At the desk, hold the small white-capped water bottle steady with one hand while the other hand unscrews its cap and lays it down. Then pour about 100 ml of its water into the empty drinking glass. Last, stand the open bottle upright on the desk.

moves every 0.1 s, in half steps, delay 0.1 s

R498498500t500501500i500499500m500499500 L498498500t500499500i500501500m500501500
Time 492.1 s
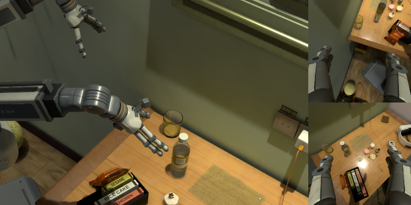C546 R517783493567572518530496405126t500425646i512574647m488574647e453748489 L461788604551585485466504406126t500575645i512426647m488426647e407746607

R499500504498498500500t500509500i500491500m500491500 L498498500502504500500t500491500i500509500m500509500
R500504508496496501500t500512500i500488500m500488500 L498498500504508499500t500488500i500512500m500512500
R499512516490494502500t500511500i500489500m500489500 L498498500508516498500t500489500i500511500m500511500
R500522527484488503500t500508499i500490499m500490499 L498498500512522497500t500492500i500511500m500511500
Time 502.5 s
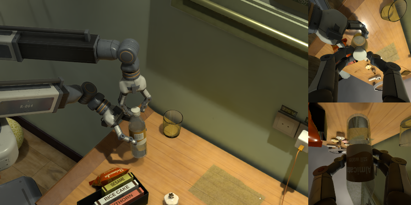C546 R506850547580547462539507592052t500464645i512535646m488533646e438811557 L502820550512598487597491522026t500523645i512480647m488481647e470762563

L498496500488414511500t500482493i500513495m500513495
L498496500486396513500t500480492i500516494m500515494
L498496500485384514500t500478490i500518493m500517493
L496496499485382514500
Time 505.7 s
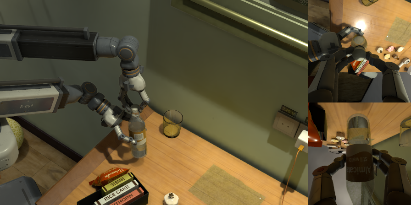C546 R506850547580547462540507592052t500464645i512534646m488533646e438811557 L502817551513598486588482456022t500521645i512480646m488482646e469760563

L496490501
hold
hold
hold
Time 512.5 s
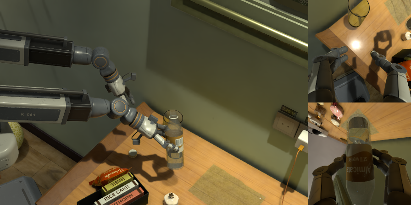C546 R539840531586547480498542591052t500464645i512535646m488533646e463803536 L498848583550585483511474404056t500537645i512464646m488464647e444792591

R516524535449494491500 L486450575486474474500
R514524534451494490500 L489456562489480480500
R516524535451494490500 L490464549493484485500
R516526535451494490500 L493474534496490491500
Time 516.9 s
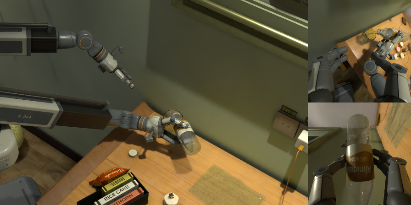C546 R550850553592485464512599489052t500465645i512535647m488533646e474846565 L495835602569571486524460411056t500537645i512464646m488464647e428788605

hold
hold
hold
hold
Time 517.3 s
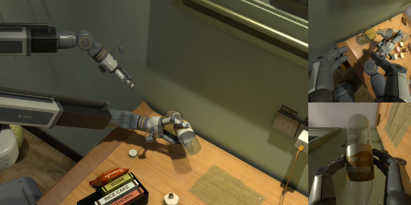C546 R550850553592485464512599490052t500465645i512535647m488533646e474846565 L495835602569571486524460411056t500537645i512464646m488464647e428788605

hold
hold
R498494500498500498500
R498492500
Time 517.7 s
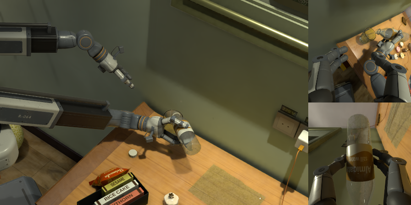C546 R550850553592485464512599489052t500465645i512535647m488533646e474846565 L495835602569571486524460411056t500537645i512464646m488464647e428788605

R498492500498500498500
hold
hold
hold
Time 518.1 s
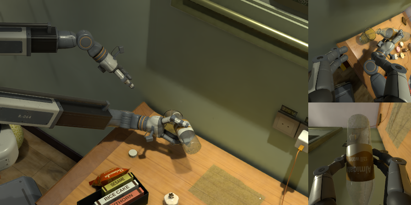C546 R550849553592484464513598488052t500465645i512535647m488533646e475846565 L495835602569571486524460411056t500537645i512464646m488464647e428788605

hold
hold
hold
hold
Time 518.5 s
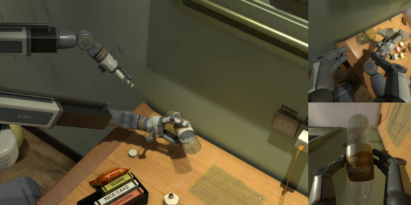C546 R550849553592484464513598488052t500465645i512535647m488533646e475846565 L495835602569571486524460411056t500537645i512464646m488464647e428788605

hold
R498498498
R498502498504500501500
R500506498511500504500
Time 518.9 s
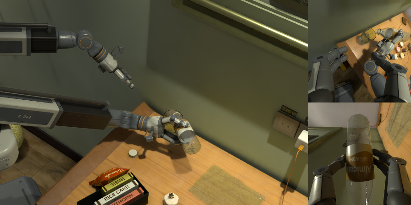C546 R550850553592484464513598488052t500465645i512535647m488533646e474846565 L495835602569571486524460411056t500537645i512464646m488464647e428788605

R500510498517500504500
R499514496522500507500
R499520496531500510500
R498520498537500510500
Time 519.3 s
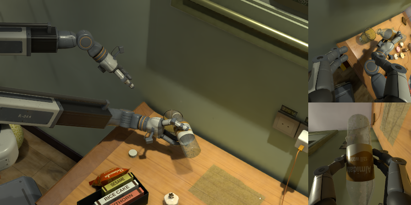C546 R550853552592492463509600501052t500465645i512535647m488533646e474845565 L495835602569571486524460411056t500537645i512464646m488464647e428788605

R498514500545500511500
R500506502550500512500
R503496497553502507500
R507492492554506503500
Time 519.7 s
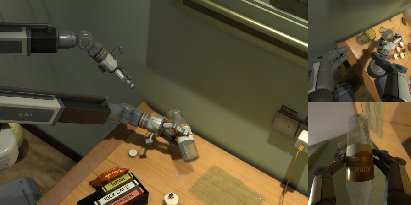C546 R550856552592511463501595532052t500465645i512535647m488533646e474839565 L495835602569571486524460411056t500537645i512464646m488464647e428788605

R508490490553508501500
R508492490553508501500
R507494492553510501500
R507498492551512501500
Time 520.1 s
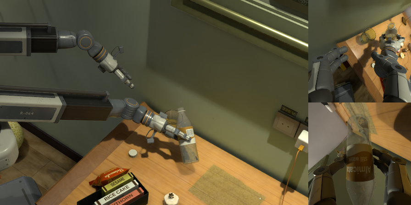C546 R552856550590525465504577564052t500465645i512535647m488533646e476831563 L495835602569571486524460411056t500537645i512464646m488464647e428788605

R505500495552512503500
R505502493552512505500
R503504493552514505500
R503504495551516507500
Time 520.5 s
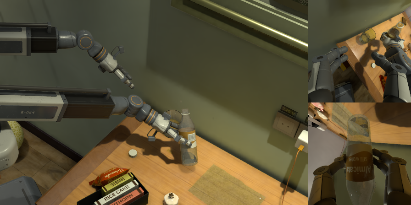C546 R553857549587539469509549587052t500465645i512535647m488533646e479824560 L495835602569571486523460411056t500537645i512464646m488464647e428788605

R502504498549516508500
R502504498547514508500
R499506496543514509500
R500506498537512508500
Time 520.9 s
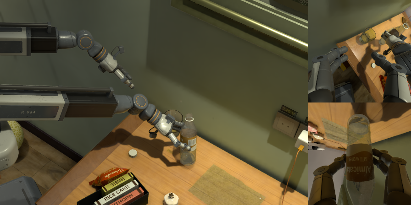C546 R554859549581553475517519597052t500465645i512535647m488533646e482819556 L495835602569571486524460411056t500537645i512464646m488464647e428788605

R500506498528510506500
R500504498522506506500
R500508498
R500510498t500511498i500491499m500491499
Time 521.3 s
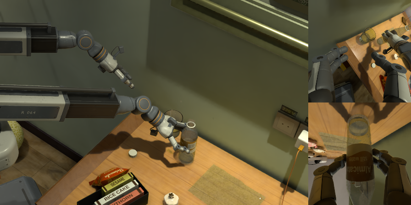C546 R554861549577561481523501597052t500465645i512535647m488533646e484816553 L495835602569571486524460411056t500537645i512464646m488464647e428788605

R498508498500500500500t500504500i500497500m500497500
Rt500499500i500501500m500501500
Rt500498500i500502500m500502500
Rt500497500i500503500m500503500
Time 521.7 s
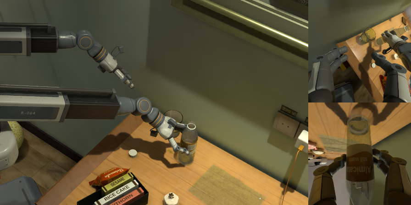C546 R554862549577561482523501597056t500463646i512536647m488535647e485817552 L495835602569571486523460411056t500537645i512464646m488464647e428788605

Rt500496500i500504500m500504500
Rt500492500i500508500m500510500
Rt500494500i500506500m500508500
Rm500505500
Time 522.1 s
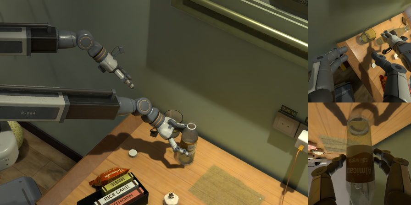C546 R554863549577561481523501597068t500457646i512542647m488541647e484817552 L495835602569571486524460411056t500537645i512464646m488464647e428788605

Ri500501500
R498496500t500496500i500504500m500504500
R494494501t500491500i500509500m500509500
R488488503
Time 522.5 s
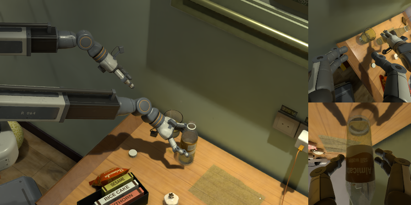C546 R554863549577561481523501597075t500453646i512546647m488545647e484817552 L495835602569571486524460411056t500537645i512464646m488464647e428788605

R479480505
R469474507
R455464510
R447458511
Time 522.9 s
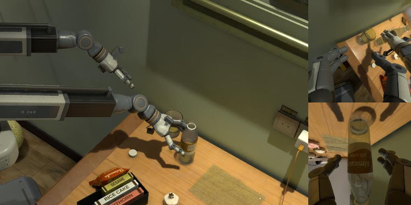C546 R548858550577561481523501597089t500446646i512553647m488552647e479813553 L495835602569571486524460411056t500537645i512464646m488464647e428788605

R441452513
R443454512
R452460513
R461468508
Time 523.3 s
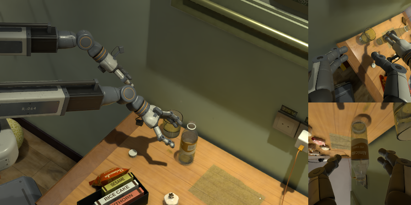C546 R539851552577561482523501597089t500446646i512553647m488552647e470807554 L495835602569571486523460411056t500537645i512464646m488464647e428788605

R475476506
R482484504
hold
hold
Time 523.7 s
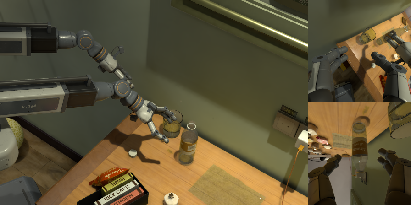C546 R534847554577561482523501597089t500446646i512553647m488552647e465803555 L495835602569571486524460411056t500537645i512464646m488464647e428788605

hold
R498498498
hold
hold
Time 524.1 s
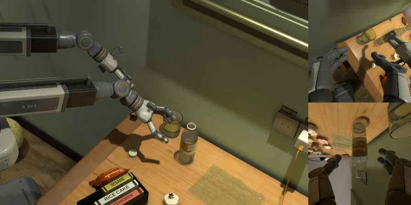C546 R534847554577561481523501597089t500446646i512553647m488552647e465803555 L495835602569571486524460411056t500537645i512464646m488464647e428788605

R498498498
hold
hold
hold
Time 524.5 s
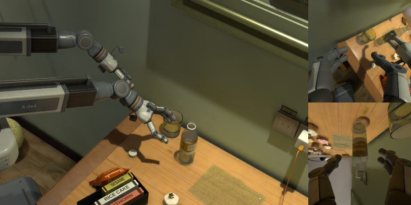C546 R534847553577561481523501597089t500446646i512553647m488552647e465803555 L495835602569571486524460411056t500537645i512464646m488464647e428788605

hold
hold
hold
hold
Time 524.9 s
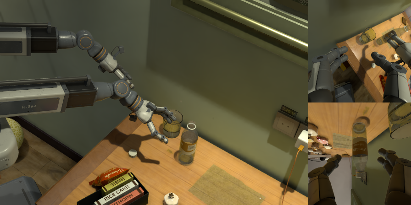C546 R534847553577561481523501597089t500446646i512553647m488552647e465803555 L495835602569571486523460411056t500537645i512464646m488464647e428788605

hold
hold
hold
hold
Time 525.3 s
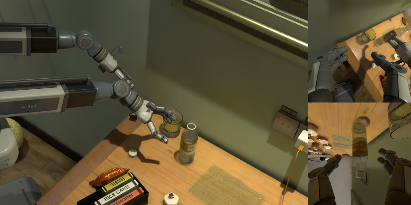C546 R534847553577561481523501597089t500446646i512553647m488552647e465803555 L495835602569571486524460411056t500537645i512464646m488464647e428788605

hold
hold
hold
hold
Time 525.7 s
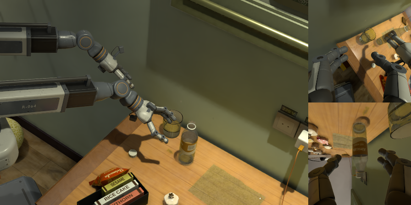C546 R534847553577561481523501597089t500446646i512553647m488552647e465803555 L495835602569571486524460411056t500537645i512464646m488464647e428788605

done
